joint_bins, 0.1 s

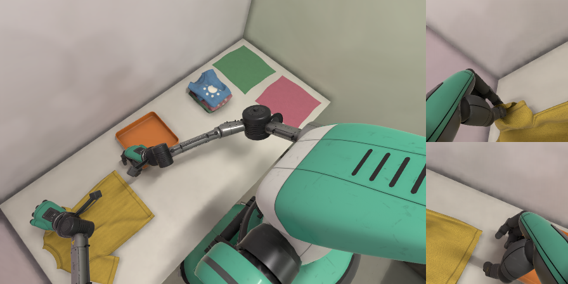R joints 65 6 -83 76 25 -58 87, 542 156 84, 4 34 -94, 100 0 4, 29, tips 15 16 124, 15 78 125, 7 43 74, -10 40 66, -22 39 60. L joints 47 70 -62 97 14 -47 73, 575 435 102, 27 21 -94, -90 -28 -32, 0, tips 15 -38 125, 16 -52 126, 7 -45 63, -10 -43 56, -22 -42 51. Torso joints 278. Base. Camera 139 252 992, 26 -39 -88, -72 -69 10

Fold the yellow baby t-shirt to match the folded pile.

129 126 128 125 129 129 127 78 128 128 128 128 128 128 128 128 128 128 128 128 128 128 128 123 134 128 134 120 131 135 0 128 128 128 128 128 128 128 128 128 128 128 128 128 128 128 128 128 128 128
